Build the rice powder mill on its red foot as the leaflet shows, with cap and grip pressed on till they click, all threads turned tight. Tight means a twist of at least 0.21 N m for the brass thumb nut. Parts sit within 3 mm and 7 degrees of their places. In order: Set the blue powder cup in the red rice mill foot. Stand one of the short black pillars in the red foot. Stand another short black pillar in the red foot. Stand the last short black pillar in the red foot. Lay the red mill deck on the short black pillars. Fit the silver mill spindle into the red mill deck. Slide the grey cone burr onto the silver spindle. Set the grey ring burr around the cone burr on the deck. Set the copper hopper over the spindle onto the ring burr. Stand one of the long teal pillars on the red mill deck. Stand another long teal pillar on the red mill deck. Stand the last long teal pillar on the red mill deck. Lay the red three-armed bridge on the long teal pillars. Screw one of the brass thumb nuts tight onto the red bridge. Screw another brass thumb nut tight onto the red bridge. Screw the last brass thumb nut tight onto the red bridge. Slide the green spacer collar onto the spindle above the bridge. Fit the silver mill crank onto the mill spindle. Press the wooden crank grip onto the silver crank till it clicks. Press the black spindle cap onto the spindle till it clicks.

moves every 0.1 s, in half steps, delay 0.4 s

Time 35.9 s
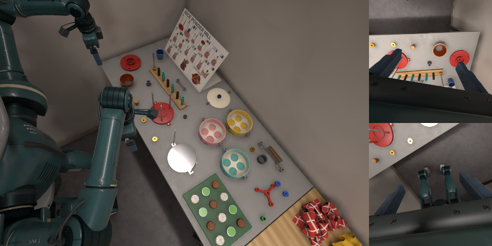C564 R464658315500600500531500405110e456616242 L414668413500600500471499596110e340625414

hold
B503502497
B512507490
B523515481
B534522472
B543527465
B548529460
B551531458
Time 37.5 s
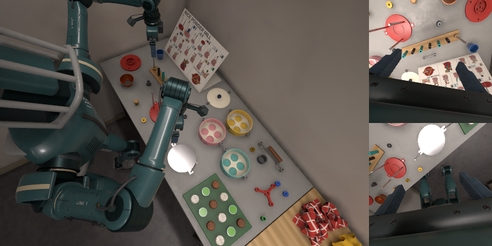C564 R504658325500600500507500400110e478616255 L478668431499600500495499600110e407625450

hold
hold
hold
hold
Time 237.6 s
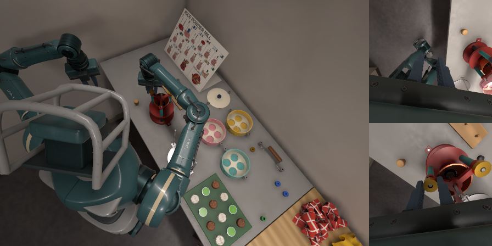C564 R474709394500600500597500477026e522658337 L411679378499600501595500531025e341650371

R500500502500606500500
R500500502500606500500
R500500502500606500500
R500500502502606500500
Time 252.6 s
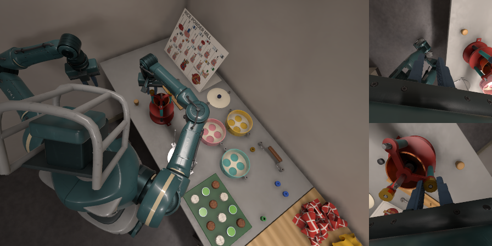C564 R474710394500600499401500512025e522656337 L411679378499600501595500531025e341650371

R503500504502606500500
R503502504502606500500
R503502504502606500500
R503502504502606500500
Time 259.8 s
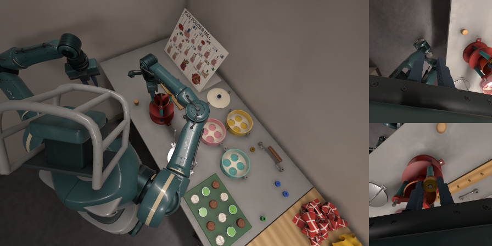C564 R474710394500600499464501593026e522655337 L411679378499600501595500531025e341650371

R500500500500514500500
R500500500500526500500
R500500500500532500500
R500500500500532500500
R500500500500524500500
hold
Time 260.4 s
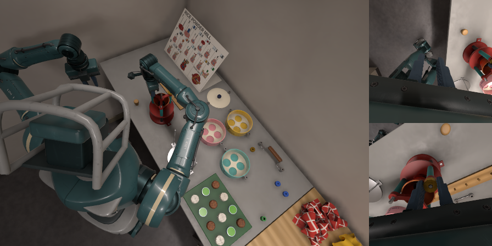C564 R474710394500600499469501595025e522655337 L411679378499600501595500531025e341650371

hold
R500500500500504500510
hold
hold
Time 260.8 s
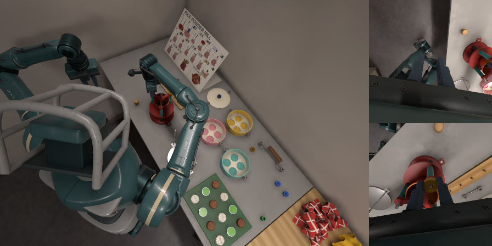C564 R474710394500600500485500599026e522655337 L411679378499600501595500531025e341650371

hold
R500498500
R500478500
R502452500
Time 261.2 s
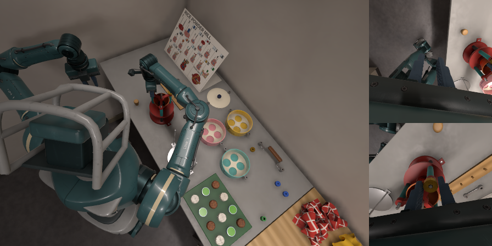C564 R474710394500600500487500599036e522655337 L411679378499600501595500531025e341650371

R510424496500496500500
R519410491500494500512
R543424481500488500500
R566454471500480500500
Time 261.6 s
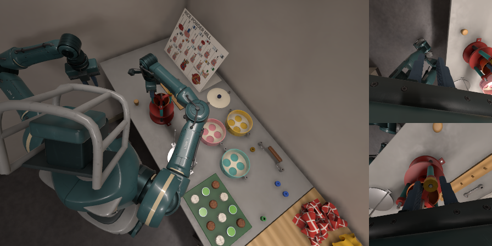C564 R474707394500600500487500599036e521652336 L411679378499600501595500531025e341650371

R586490466500474500500
R593516461498472500500
R595530460498472500500
R595536460500472500500
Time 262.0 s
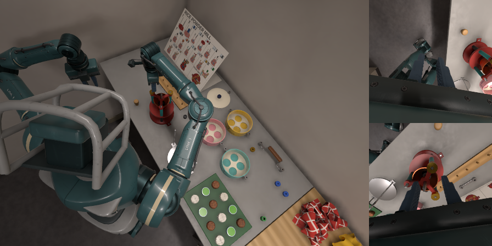C564 R481691391500600500480500598048e529645332 L411679378500600501595500531025e341650371

R595538460500472500500
R595538460500472500500
R595536460498472498500
R593536461498472498500
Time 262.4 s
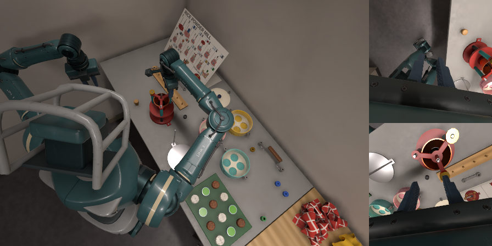C564 R500694383500600500461500592048e546649322 L411679378500600501595500531025e341650371

R593536461500472500500
R595536460500472500500
R595538460500472500500
R593538461500470500500
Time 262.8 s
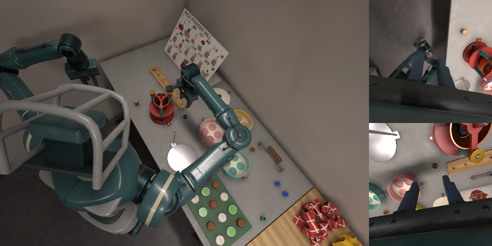C564 R521702374501600500442501582048e559654308 L411679378500600501595500531025e341650371

R595538460500470500500
R595536460500472500500
R595536460500472498500
R593536461500472498500e514508447
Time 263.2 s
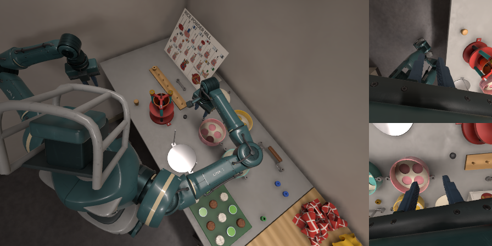C564 R541710365500600500427501568048e568659294 L411679378500600501595500531025e341650371

R595536460500472500500
R595536460500472500500
R595536460500472500500
R595536460500470500500
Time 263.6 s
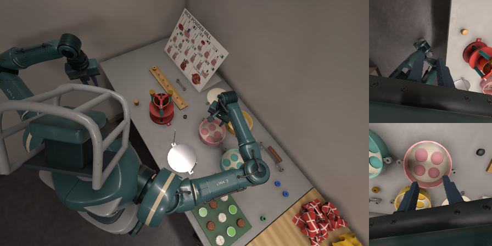C564 R561718356501600499414501551048e572663282 L411679378500600501595500531025e341650371

R593536461500470500500
R593536461500472500500
R595536462502472498500
R595536462502472498500
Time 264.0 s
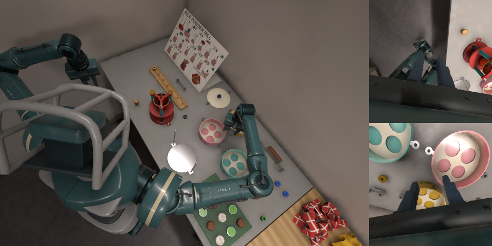C564 R582726347500600499405500532048e574665273 L411679378499600501595500531025e341650371

R587540464500472500500
R574544470500476500500
R549546480500484498500
R523542490
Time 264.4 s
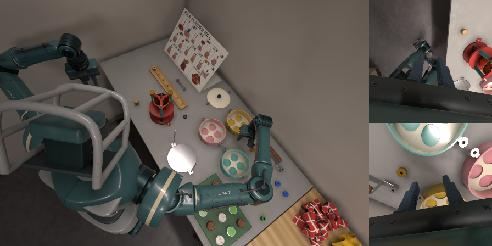C564 R602734338500600499401500511048e574668271 L411679378500600501595500531025e341650371

R506526497
R500510500
hold
hold
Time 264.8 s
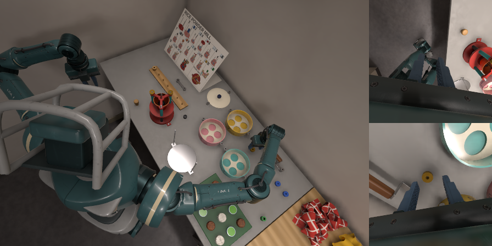C564 R615743333499600498400499497048e573672274 L411679378499600501595500531025e341650371

R503514508500498500500
R504530512500496502500
R502536510
R503530504
